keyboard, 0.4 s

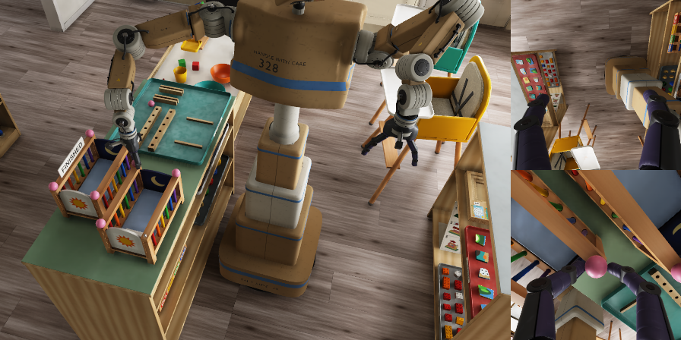R -406 1247 1097, 0 100 0, -47 0 88, 29, tips 0 -23 146, 0 23 146. L 437 955 884, 0 100 0, -96 0 27, 126, tips 0 75 146, 0 -74 147. Base. Camera 1439, 3 76 65, 100 -4 0

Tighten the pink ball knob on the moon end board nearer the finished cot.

R> d1 e37 x20 thumb 0 24 -9 index 0 -27 -14
